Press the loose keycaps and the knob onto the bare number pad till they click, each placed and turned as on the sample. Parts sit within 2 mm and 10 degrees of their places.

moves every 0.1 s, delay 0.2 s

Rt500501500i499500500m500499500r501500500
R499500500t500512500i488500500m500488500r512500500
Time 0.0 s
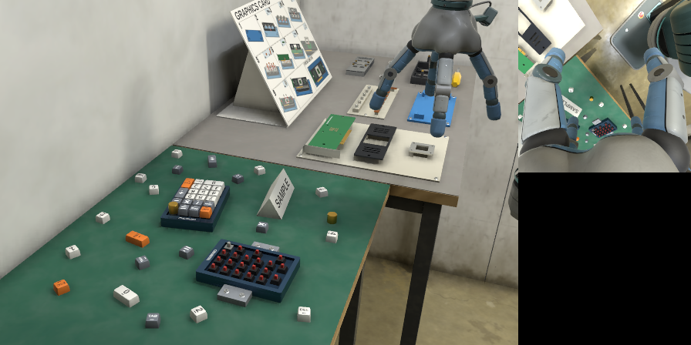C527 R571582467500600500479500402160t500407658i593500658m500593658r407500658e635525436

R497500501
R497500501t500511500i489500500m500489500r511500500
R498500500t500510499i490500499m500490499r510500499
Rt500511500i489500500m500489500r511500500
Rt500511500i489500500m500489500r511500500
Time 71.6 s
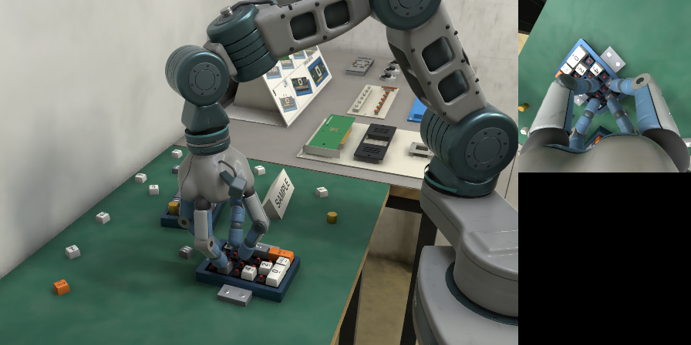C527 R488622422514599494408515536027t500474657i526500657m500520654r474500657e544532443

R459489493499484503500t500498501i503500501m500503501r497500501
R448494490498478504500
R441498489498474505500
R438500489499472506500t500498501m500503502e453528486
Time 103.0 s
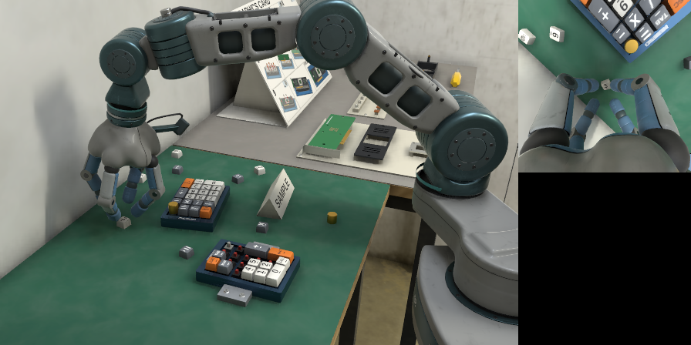C527 R442623455487599505473502404034t500473657i526500658m500526657r474500657e523548449

R499501501497512494500
hold
hold
R501500500500500500500
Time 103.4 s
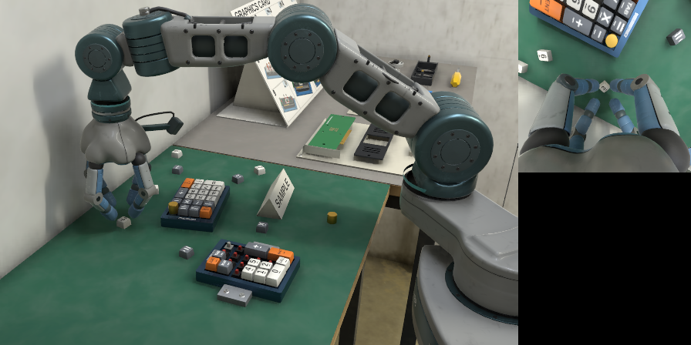C527 R442623455500600500450500413032t500474657i526500658m500526657r474500657e514553450

hold
R500502500i499500500
R500511500500502500500t500503499i494500498m500495498r505500498
R500519501500504500500t500504500i495500500m500496500r505500500
R500516501500504500500t500509500i495500500m500491500
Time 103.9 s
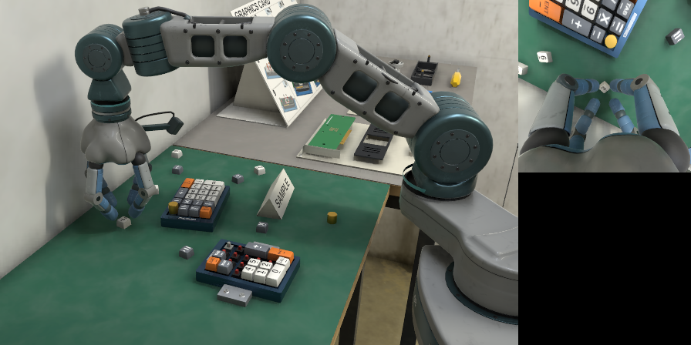C527 R442624455500600500450500414032t500474657i525500658m500526657r474500657e514553450

R499508500t500503501i496500501m500497501r503500501
Rt500504500i495500500m500496500r504500500
Rt500503500m500497500r505500500
Rt500502499i498500499m500498499r502500499
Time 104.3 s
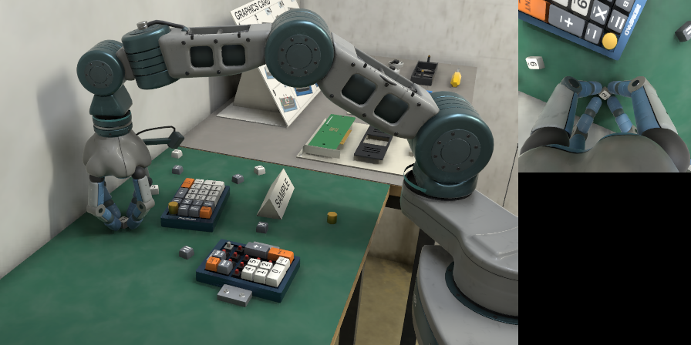C527 R442630455500600500446500416019t500481657i520500658m500519657r479500657e513555451

Rt500505498i494500497m500493497r506500497
Rt500507497i490500495m500489495r510500495
Rt500507497i489500495m500489495r511500495
hold
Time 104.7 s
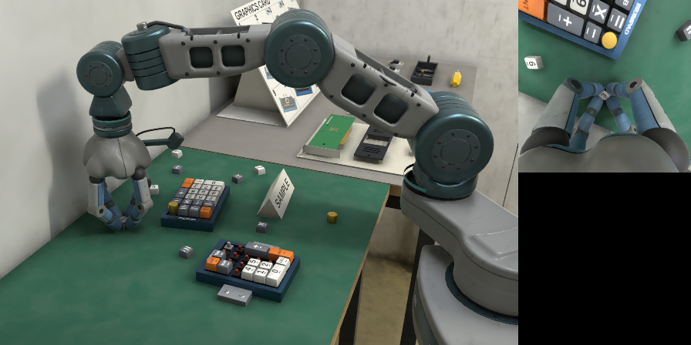C527 R442630455500600500446500416014t500483657i516500657m500517657r483500657e513555451

hold
R502490499500497500500
R506480497500493500500
R516473492500486500500
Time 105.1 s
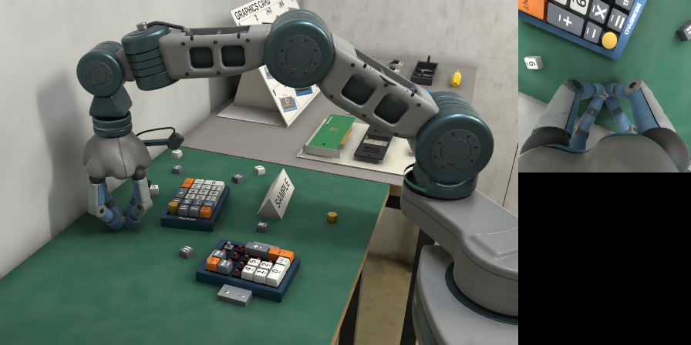C527 R442630455500600500446500416012t500485656i515500656m500515656r484500656e513555451

R527472486500478500500e527482497
R540479478500469500500
R550490473499463500500
R555497470499460499500
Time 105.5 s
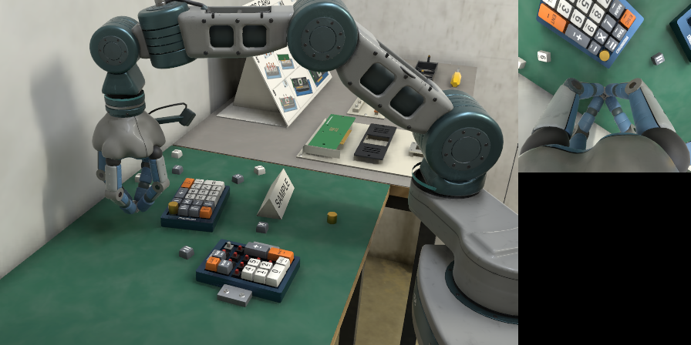C527 R451619451499600500470500405012t500485656i515500656m500515656r484500656e521548450

R556499469500460499500
R556500469500460499500
R555500470500460499500
R552500472500460499500e542485491
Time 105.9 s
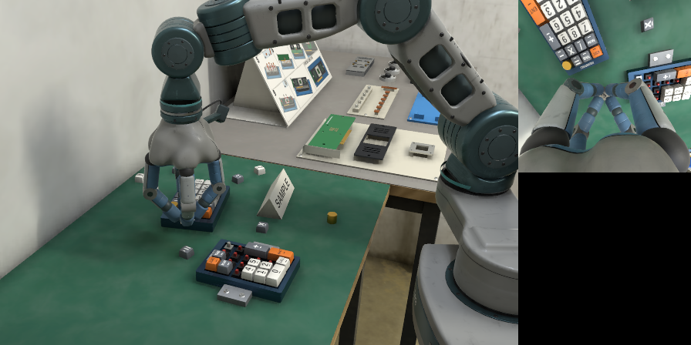C527 R474617438499600500528501404012t500485656i515500656m500515656r484500656e542538446

R547501474500461499500
R540503478500463499500
R532505482499467499500
R522507488499476499500
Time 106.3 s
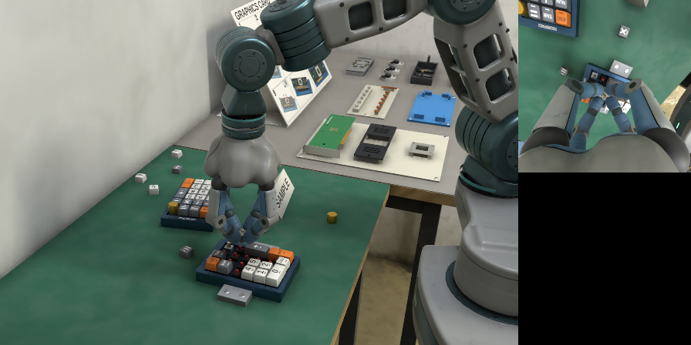C527 R496618426499600500577501436012t500485656i515500656m500515656r484500656e561530442

R513507493500485499500
R506505497500493499500
hold
hold
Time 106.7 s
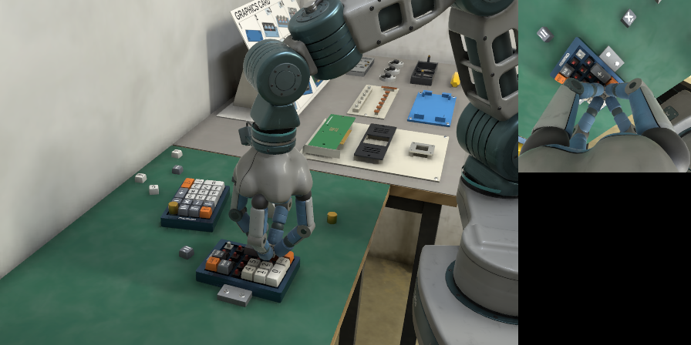C527 R504620422500600500593500464012t500485656i515500656m500515656r484500656e568527441

hold
R499502500t500505498i493500497m500493497r506500497
R499503500t500502499i498500499m500498499r502500499
R500503500t500499500i501500500m500501500r499500500
Rt500497500i503500500m500503500r497500500
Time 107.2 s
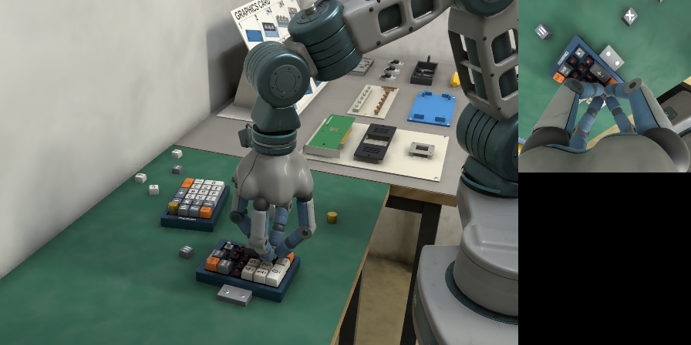C527 R504621422500600500593500464012t500485656i515500656m500515656r484500656e568527441

R500499500t500496500i504500500m500504500r496500500
R501497500t500500499i500500499m500500499r500500499
R505494498498500496500t500493500i507500500m500507500r493500500
R509493496497500491500t500493501i507500501r494500501
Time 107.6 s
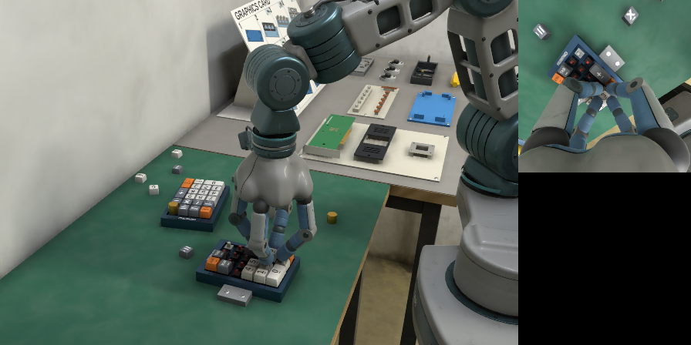C527 R504622422500600500593500464017t500482657i517500657m500518657r481500656e567527441

R510496496496500489500t500493501i508500501m500507501r493500501
R509500496496500490500
R505502498497500494500
R501503499t500499500
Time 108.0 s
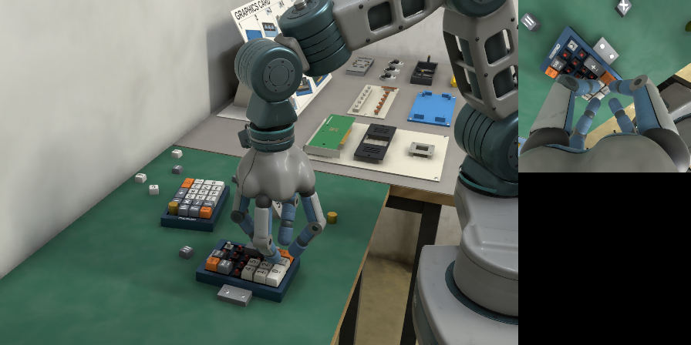C527 R508619420510599496593489464030t500475657i524500657m500524657r476500657e565528442

R500505500500500499500
R499506501
R497508501
R497511501
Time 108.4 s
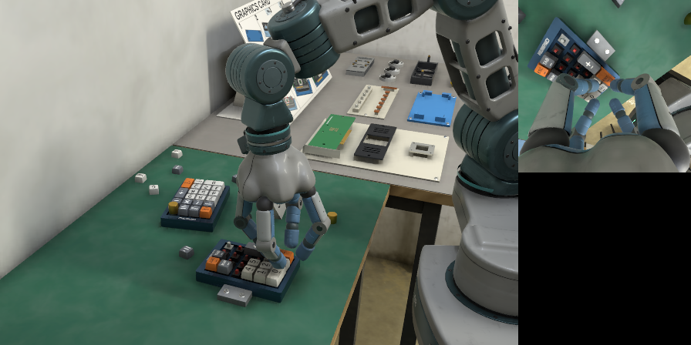C527 R509620419515599494592483464032t500474657i526500657m500526657r474500657e562529443

R499510501t500495502
Rt500492504
R501508500t500491505
Rt500490505r499500501
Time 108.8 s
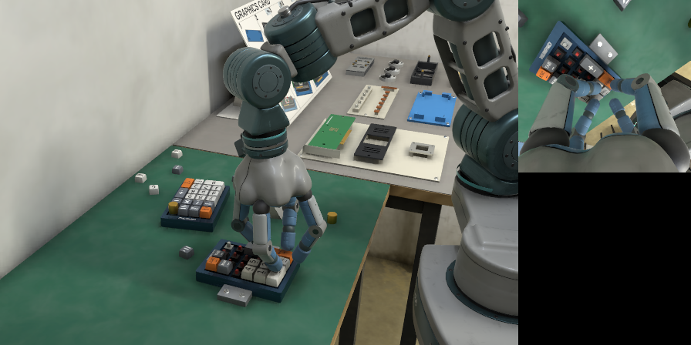C527 R508622420515599494592484465027t500479654i527500657m500526657r474500657e561529443

R501507501t500491504i499500500
R500501504500502498500t500496502i494500498m500495498r504500499
R498494511501506498500t500500501i489500496m500490497r509500497
R495489524502514499500t500503499i488500495m500488495r511500495
R492487536504522500500t500497501i503500501m500503501r498500501
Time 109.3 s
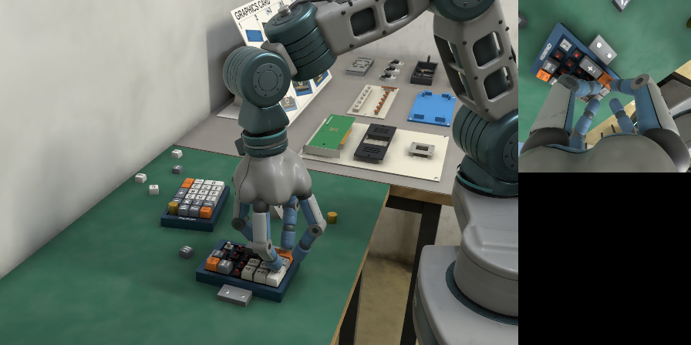C527 R508621421515599494591484463027t500477656i524500657m500524656r475500657e562529443

R489492546505530501500m500507503
R488498552506535501500
R488500555506537501500t500498501
R487500556506538501500i502500501
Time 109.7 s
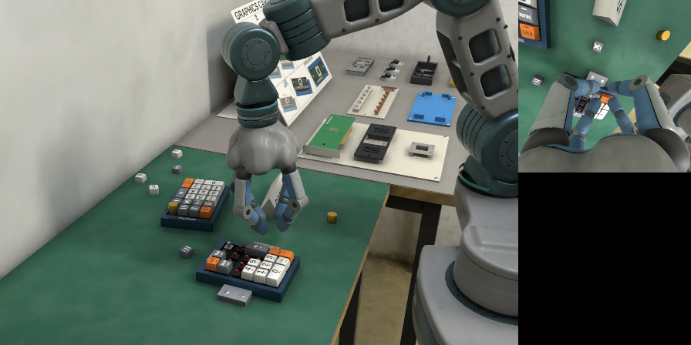C527 R504617438513599494571487431028t500475657i523500656m500523656r477500656e563529447

R487500556506538502500m500501500
R487500555505537502500e494508517
R487500555504537502500e492511518
R487501555504538502500
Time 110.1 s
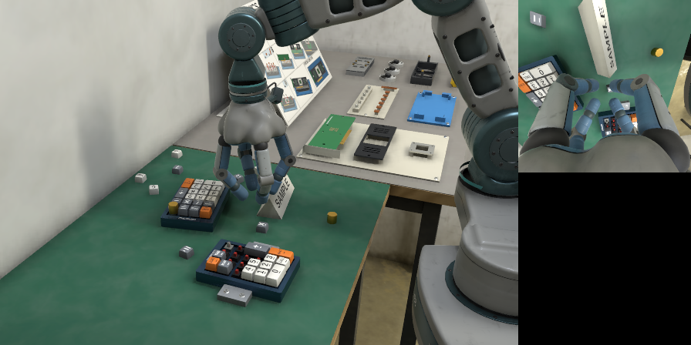C527 R498617462508600496523494403032t500474657i525500657m500525657r475500657e561530454

R488501552504538502500
R488503547504537503500
R490507538503535503500
R493512529503531502500
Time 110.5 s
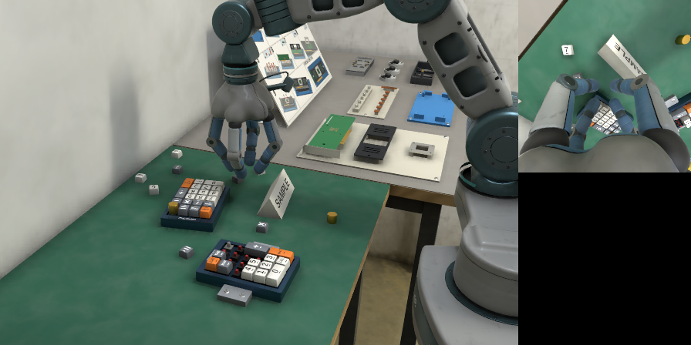C527 R493618485504600497467499406032t500474657i525500657m500525657r475500657e557534462

R496513518502522502500
R498512508501514502500
R500507503
hold
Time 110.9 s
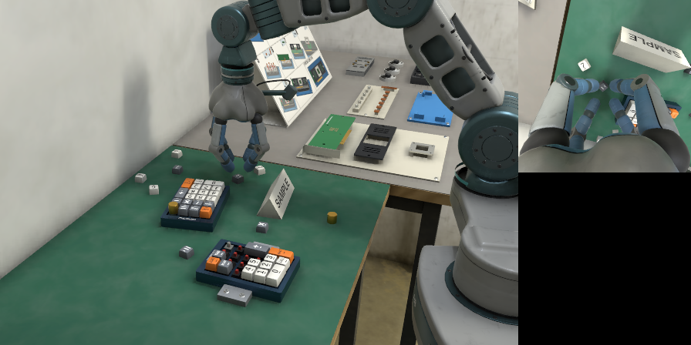C527 R490622496500600499433500426032t500474657i525500657m500525657r475500657e553537468

R500500500501500500500
hold
R500500499500500500500
hold
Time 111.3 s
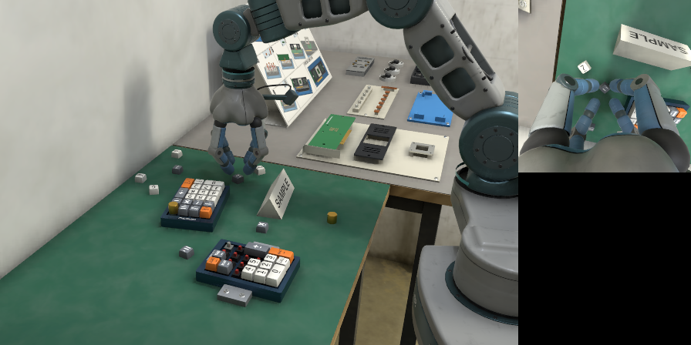C527 R490624497500600500430500429032t500474657i525500657m500525657r475500657e553538468

R500500500
R500502500
R499510500t500503499i495500498m500495498r504500498e498507502
R499518501500501500500t500504500i495500500m500496500r504500500
R499516501t500510500m500496500r509500500
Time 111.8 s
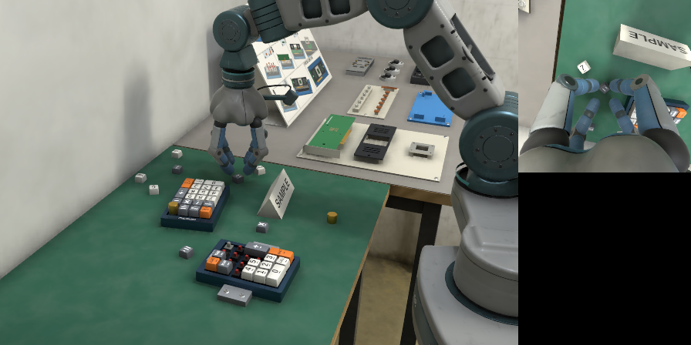C527 R490624496500600500430500429032t500474657i525500657m500525657r475500657e553538468

R499509500t500504501i497500501m500497501r504500501
Rt500504500i496500500m500496500r503500500
Rt500503500i495500500m500496500r503500500
Rt500501500i499500500m500499500r501500500
